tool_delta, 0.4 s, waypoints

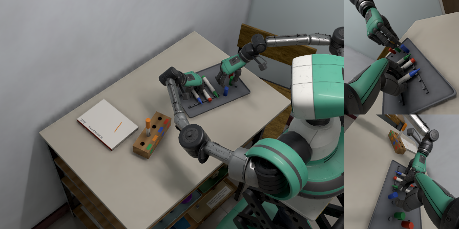R 282 1407 1210, -2 100 0, -96 -2 -28, 28, tips 15 25 124, 24 68 126, 6 69 125, -10 40 66, -21 39 59. L 145 1462 1195, 10 99 14, -87 15 -47, 20, tips 15 -29 124, 21 -64 126, 4 -64 126, -12 -65 122, -28 -67 109. Base. Camera 1486, 3 80 59, 100 -3 0

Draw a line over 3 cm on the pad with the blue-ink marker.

R499500500500500500501t500500500i500500500r500500500l499500500 L500500500500500500490t500496500i500506500m500506500r500501500l500506500 B500500500
